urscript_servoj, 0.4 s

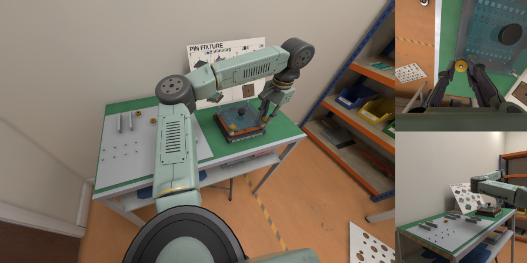R joints -2 100 79 89 80 101 163, 618 -376 93, 0 0 -100, 95 31 0, 25. Torso joints 556. Base. Camera 233 -15 503, 66 -13 -74, -19 -98 0
servoj([-0.0297, 1.7418, 1.3724, 1.5562, 1.3968, 1.7668, 2.8375])
rq_move(201)
set_torso([0.556])
set_base([0.000, 0.000, 0.0000])

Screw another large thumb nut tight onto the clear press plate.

servoj([-0.0317, 1.7509, 1.3815, 1.5565, 1.3878, 1.7573, 2.6670])
rq_move(169)
set_base([0.000, 0.000, -0.0002])
